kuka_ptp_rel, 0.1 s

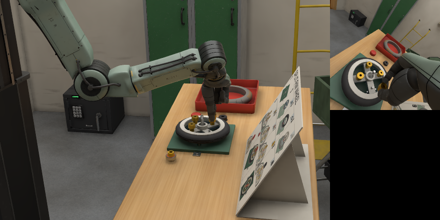R joints -25 17 89 36 -96 -71, 480 326 112, 1 -1 -100, -24 97 -1, 5, tips 19 40 148, 21 75 150, 9 54 76, -13 51 67. Torso joints 828. Camera 1049 -1080 804, -42 81 -41, 89 45 -5

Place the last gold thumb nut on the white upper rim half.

PTP_REL {A1 -0.42, A2 0.71, A3 -2.42, A4 0.23, A5 0.03, A6 -2.96}
GRIP(0.0)
